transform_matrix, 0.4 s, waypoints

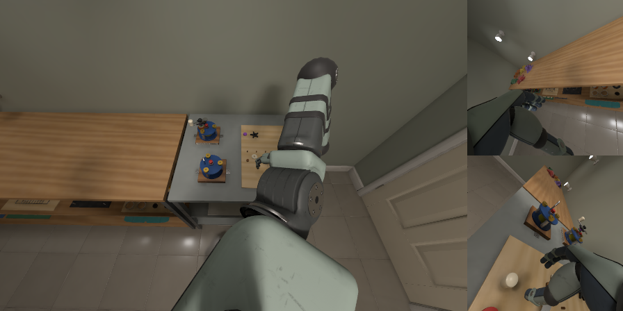R 192 -449 89, 0 0 -100, 99 15 0, 49, tips 13 9 105, 20 70 106, 6 70 105, -8 34 55. L 511 277 422, 0 0 -100, -100 0 0, 81, tips 13 10 103, 18 -89 104, 3 -89 105, -11 -90 102. Base. Head -54 55. Camera 95 -59 734, 33 -46 -82, -81 -59 0
right matrix: -0.153 0.988 -0.003 0.192 0.988 0.153 0.000 -0.449 0.001 -0.003 -1.000 0.089; gripper: 0.049; thumb: 0.013 0.009 0.105; index: 0.020 0.070 0.106; middle: 0.006 0.070 0.105; ring: -0.008 0.034 0.055
left matrix: 0.000 -1.000 -0.002 0.511 -1.000 0.000 0.000 0.277 0.000 0.002 -1.000 0.422; gripper: 0.081; thumb: 0.013 0.010 0.103; index: 0.018 -0.089 0.104; middle: 0.003 -0.089 0.105; ring: -0.011 -0.090 0.102
base: 0.000 0.000 0.000
head: -0.945 0.961

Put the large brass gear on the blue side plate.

right matrix: -0.450 0.893 -0.001 0.086 0.893 0.450 0.006 -0.498 0.006 0.002 -1.000 0.052; index: 0.020 0.071 0.106; middle: 0.006 0.071 0.105
left matrix: 0.000 -1.000 -0.003 0.511 -1.000 0.000 0.000 0.276 0.000 0.003 -1.000 0.422
